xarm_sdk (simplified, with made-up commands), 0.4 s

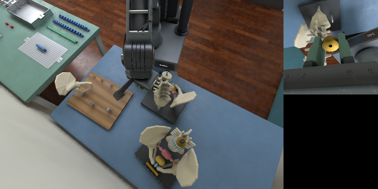R 423 94 389, -9 -4 -99, -28 -96 7, 29. Base. Camera 655 202 868, -36 -19 -91, -31 95 -7
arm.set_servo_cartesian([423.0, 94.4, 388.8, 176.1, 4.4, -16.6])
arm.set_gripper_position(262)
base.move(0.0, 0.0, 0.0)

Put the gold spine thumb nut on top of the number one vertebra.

arm.set_servo_cartesian([358.3, 157.3, 433.5, 179.7, 0.6, 8.0])
arm.set_gripper_position(0)
